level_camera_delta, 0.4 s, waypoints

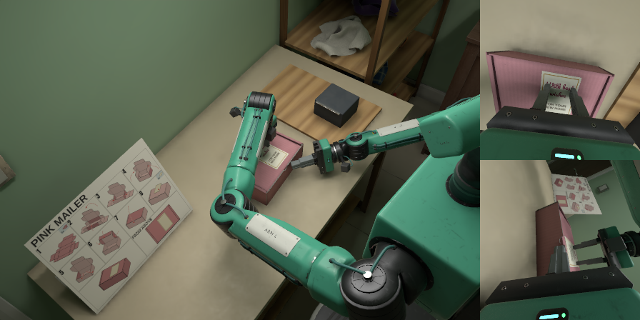R 108 1186 864, -97 17 -19, -19 -97 14, 0. L 4 1165 921, 0 100 0, 56 0 83, 40. Base. Camera 1253, -5 80 60, 100 6 0

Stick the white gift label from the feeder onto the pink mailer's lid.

R498500501500500500500 L547507468499501499500 B500500500
